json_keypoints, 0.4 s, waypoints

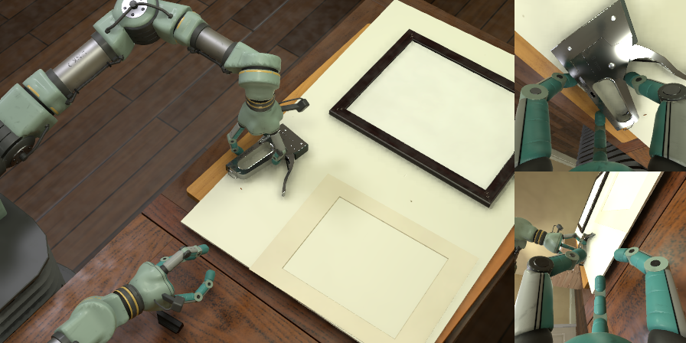R 492 291 83, 18 96 -23, -4 -22 -97, 46, tips 0 -31 146, 27 15 147, -27 15 147. L 391 603 43, 0 0 -100, 99 -16 0, 75, tips 0 47 146, 37 -22 147, -40 -24 147. Camera 1055 -199 1394, -38 45 -81, 78 63 -1
{"right": {"points": [470.8, 176.6, 109.7, 493.8, 298.8, 114.8, 491.0, 284.1, 50.5], "thumb": [0.0, -31.2, 146.3], "index": [26.9, 15.3, 146.5], "middle": [-26.9, 15.4, 146.5]}, "left": {"points": [390.8, 603.4, 162.8, 437.6, 595.9, 42.8, 343.9, 610.9, 42.8], "thumb": [0.0, 46.7, 146.2], "index": [36.9, -22.0, 146.8], "middle": [-40.2, -23.6, 146.6]}}

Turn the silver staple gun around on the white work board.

{"right": {"points": [470.8, 176.4, 109.7, 493.8, 298.6, 114.9, 490.9, 284.0, 50.4], "thumb": [0.0, -31.5, 146.9], "index": [27.0, 15.3, 147.0], "middle": [-27.0, 15.3, 147.0]}, "left": {"points": [390.9, 603.2, 162.8, 429.0, 597.1, 42.9, 352.9, 609.3, 42.8], "thumb": [0.0, 46.4, 146.4], "index": [27.8, -15.6, 146.5], "middle": [-40.6, -23.3, 146.6]}}
